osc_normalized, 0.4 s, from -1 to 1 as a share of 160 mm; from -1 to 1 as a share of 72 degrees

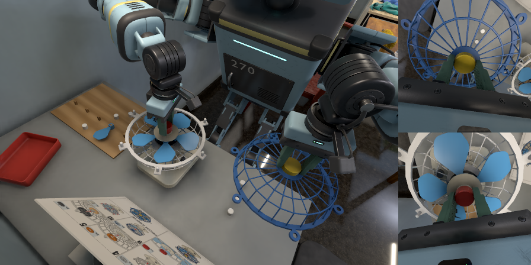R 471 -108 189, 0 0 -100, 97 24 0, 33. L 448 222 271, 0 -1 -100, 24 -97 1, 38. Base. Camera 789 164 644, -59 -31 -75, -55 83 10

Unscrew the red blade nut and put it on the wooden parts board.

[0.000, 0.000, 0.000, -0.006, -0.003, 0.631, 0.98, 0.000, 0.000, 0.000, 0.000, 0.000, 0.000, 1.00, 0.000, 0.000, 0.000]
